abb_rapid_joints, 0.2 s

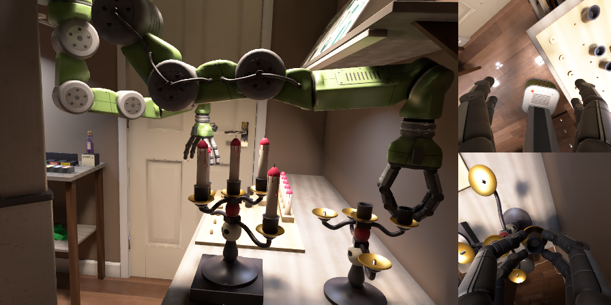R joints 48 39 48 10 40 -119 56, 474 -632 1009, 0 0 -100, 45 -89 0, 22, tips 18 -19 147, 18 19 147, -18 19 146, -18 -19 147. L joints -2 -4 75 33 132 131 -126, 546 180 966, 0 0 -100, 17 -99 0, 126, tips 18 74 147, 18 -74 147, -18 -74 147, -18 74 147. Torso joints 781. Base. Camera -201 -861 1217, 64 75 -17, 76 -65 4
T_ROB_R: MoveAbsJ [47.9,39.2,47.8,9.6,40.3,-118.9,55.6], vmax, fine, tool0;
T_ROB_R: g_MoveTo 22.2;
T_ROB_R: Set_thumb [18.3,-19.0,146.8];
T_ROB_R: Set_index [18.4,19.2,146.9];
T_ROB_R: Set_middle [-18.4,18.9,146.3];
T_ROB_R: Set_ring [-18.4,-19.2,146.9];
T_ROB_L: MoveAbsJ [-2.1,-4.0,75.3,32.7,132.3,130.9,-125.6], vmax, fine, tool0;
T_ROB_L: g_MoveTo 126.1;
T_ROB_L: Set_thumb [18.4,74.0,146.6];
T_ROB_L: Set_index [18.4,-74.1,146.5];
T_ROB_L: Set_middle [-18.4,-74.1,146.5];
T_ROB_L: Set_ring [-18.4,74.1,146.5];
Set_torso [780.5];
Set_base [0.0,0.0,0.0];

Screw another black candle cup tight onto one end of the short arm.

T_ROB_R: MoveAbsJ [47.9,38.7,45.4,14.3,41.9,-121.7,27.8], vmax, fine, tool0;
T_ROB_R: Set_index [18.4,19.0,147.0];
T_ROB_R: Set_ring [-18.4,-19.1,147.1];
Set_base [0.0,-0.1,0.0];
